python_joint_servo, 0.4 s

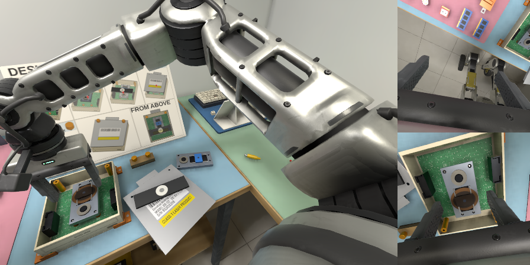R joints 112 6 -117 84 -64 70 81, 450 12 65, 0 1 -100, 23 97 1, 73. L joints -21 134 42 107 132 -89 40, 371 253 257, 0 0 -100, 0 -100 0, 110. Torso joints 308. Head -40 38. Camera 106 -55 393, 60 -51 -62, -64 -77 0
right.servo_j([1.949, 0.107, -2.036, 1.459, -1.119, 1.220, 1.410])
right.gripper.move(0.073)
left.servo_j([-0.371, 2.333, 0.727, 1.863, 2.301, -1.554, 0.706])
left.gripper.move(0.110)
torso.move(0.308)
head.move(-0.696, 0.664)

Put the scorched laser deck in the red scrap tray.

right.servo_j([1.892, 0.096, -2.072, 1.460, -1.165, 1.164, 1.423])
head.move(-0.694, 0.664)
